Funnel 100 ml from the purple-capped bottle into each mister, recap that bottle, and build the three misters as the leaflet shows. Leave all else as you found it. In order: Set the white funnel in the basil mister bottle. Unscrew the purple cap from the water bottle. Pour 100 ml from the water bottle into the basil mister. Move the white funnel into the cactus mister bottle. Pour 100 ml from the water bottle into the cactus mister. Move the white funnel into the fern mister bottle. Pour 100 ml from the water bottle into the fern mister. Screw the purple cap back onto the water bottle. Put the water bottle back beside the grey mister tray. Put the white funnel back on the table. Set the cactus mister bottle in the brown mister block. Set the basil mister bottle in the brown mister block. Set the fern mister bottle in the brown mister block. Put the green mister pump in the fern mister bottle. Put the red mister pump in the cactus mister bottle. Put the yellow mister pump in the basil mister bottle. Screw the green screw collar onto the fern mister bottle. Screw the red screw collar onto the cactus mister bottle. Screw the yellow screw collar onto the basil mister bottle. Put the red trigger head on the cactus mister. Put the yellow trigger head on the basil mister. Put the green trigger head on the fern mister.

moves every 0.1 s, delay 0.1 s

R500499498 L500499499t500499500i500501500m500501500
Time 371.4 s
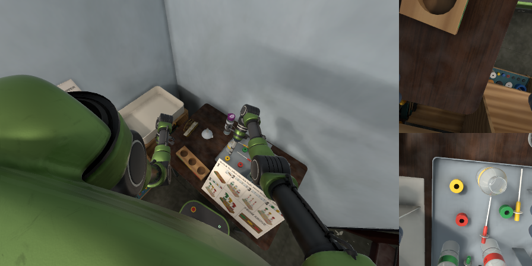C558 R553705356500600500550500587126t500425646i512574647m488574647e557625289 L440732363500600500450500413126t500575645i512426647m488426647e455655294

L506499503501502499500t500491500i500509500m500509500
L514499511501506497500t500488500i500512500m500512500
L527496523503516494500t500489500i500511500m500511500
L538492536505528489500t500489500i500511500m500511500
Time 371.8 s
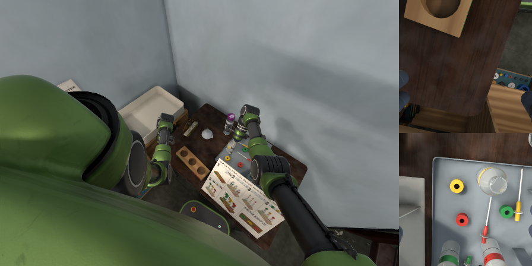C558 R553705356500600500550500587126t500425646i512574647m488574647e557625289 L442732365502600501447501415112t500565646i512436647m488436647e455655295

L545488543506539486500t500489500i500511500m500511500
L547485544506546485500t500489500i500511500m500511500
L546484541506549486500t500489500i500511500m500511500
L546483538506551488500t500489500i500511500m500511500
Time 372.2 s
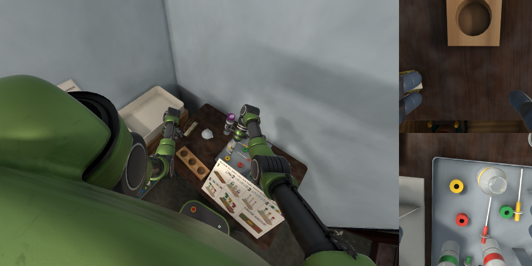C558 R553705356500600500550500587126t500425646i512574647m488574647e557625289 L456728378517599502419515443087t500553646i512449647m488449647e457653301

L545484533506551490500t500489500i500511500m500511500
L545484530507552492500t500489500i500511500m500511500
L546485527507552494500t500488500i500512500m500512500
L546487525507553497500t500488500i500512500m500512500
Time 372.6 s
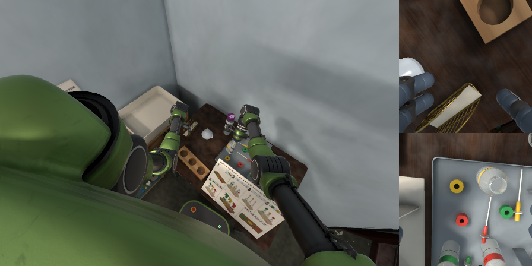C558 R553705356500600500550500587126t500425646i512574647m488574647e557625288 L472723390528596495404528503058t500538646i512463647m488463647e462650308

L547489523507553499500t500496499i500504499m500504499
L548491522508552501500t500486497i500511498m500511498
L549494520509552502500t500495499i500503499m500503499
L549497519510552504500t500488497i500509498m500509498
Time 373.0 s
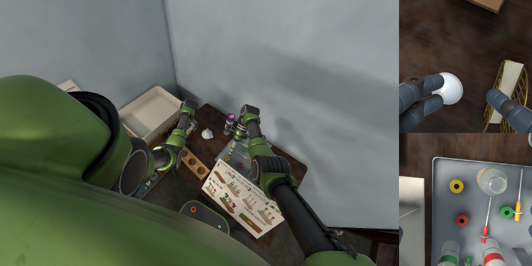C558 R553705356500600500550500587126t500425646i512574647m488574647e557625288 L485721397524596487418527550038t500527644i512472646m488472646e465649311

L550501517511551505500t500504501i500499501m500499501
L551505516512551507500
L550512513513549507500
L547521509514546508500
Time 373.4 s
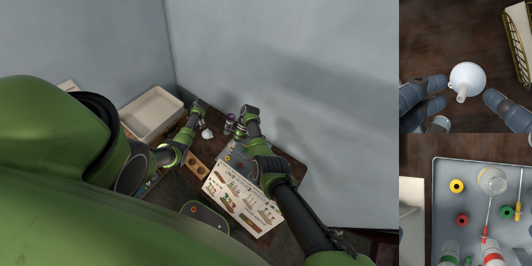C558 R553705356500600500550500587126t500425646i512574647m488574647e557625288 L500722403510599488457515589037t500528645i512473646m488473646e471647313

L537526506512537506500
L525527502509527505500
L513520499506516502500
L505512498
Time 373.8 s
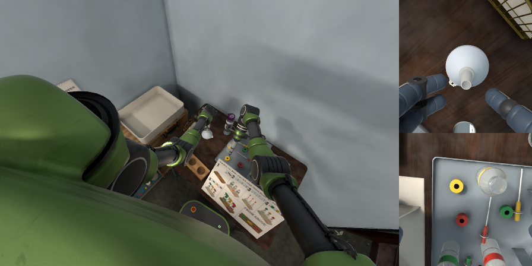C558 R553705356500600500550500587126t500425646i512574647m488574647e556625288 L511730406500600498495502600040t500529645i512473647m488473647e476645315

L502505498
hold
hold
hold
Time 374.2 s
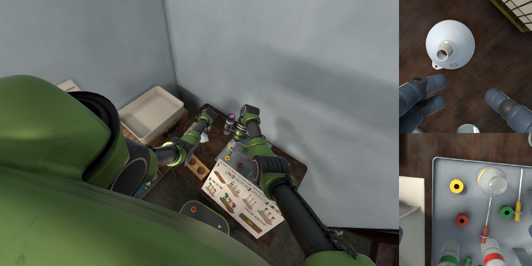C558 R553705356500600500550500587126t500425646i512574647m488574647e557625288 L512732405500600500499500600040t500529645i512473647m488473647e477645315

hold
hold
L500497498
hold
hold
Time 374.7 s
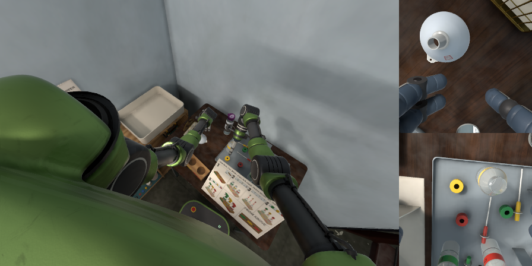C558 R553705356500600500550500587126t500425646i512574647m488574647e557625288 L512732405500600500499500600040t500529645i512473647m488473647e477645314

hold
L499499497
L496498495
L491496491
L482491483
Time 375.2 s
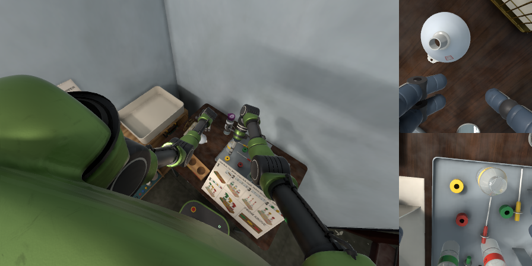C558 R553705356500600500550500587126t500425646i512574647m488574647e556625288 L511731405500600500499500600040t500529645i512473647m488473647e476646313

L474488476
L472491475
L476498478
L484505485
